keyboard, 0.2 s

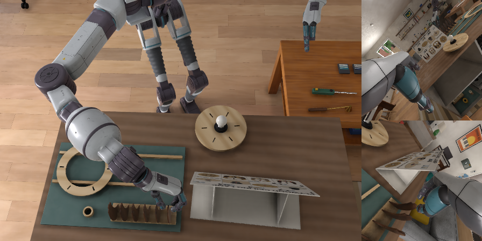R -91 1195 373, -2 94 -34, 100 3 1, 16, tips 21 40 153, 34 76 154, 9 76 154. L 494 1158 1066, 9 93 -36, 30 32 90, 83, tips 21 14 152, 22 -125 154, 8 -54 93. Base. Camera 1394, -4 86 51, 100 4 0

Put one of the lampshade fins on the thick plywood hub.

R> x1
